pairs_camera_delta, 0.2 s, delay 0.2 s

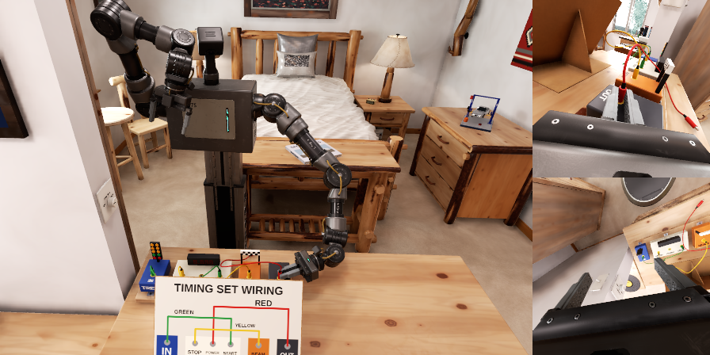R -340 -184 1120, -31 84 45, 93 36 -3, 110. L 57 350 1170, -94 26 -23, -33 -47 82, 12. Base. Camera 1796, 2 -86 -51

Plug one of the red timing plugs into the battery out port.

R: position x=+2 y=+3 z=-3 rotation rx=+0.2 ry=+0.0 rz=+0.1 | L: position x=-1 y=+2 z=+2 rotation rx=+1.3 ry=+0.6 rz=-1.2 grip=-12 | base forward=+0 left=+0 turn_left=+0.0
